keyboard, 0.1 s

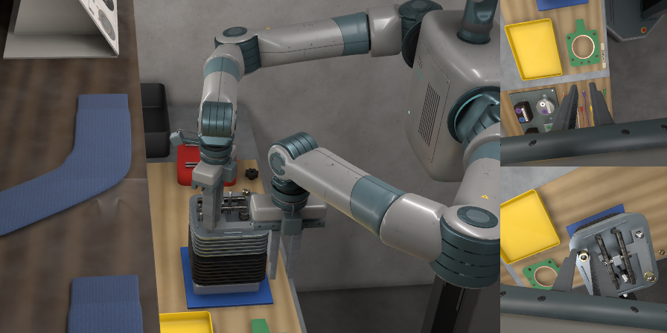R -10 1159 1418, 0 100 -1, 37 1 93, 25. L 125 1054 1151, 0 100 0, 99 0 15, 22. Base. Camera 1394, 4 58 81, 100 -6 0

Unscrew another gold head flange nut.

R> d1 e2
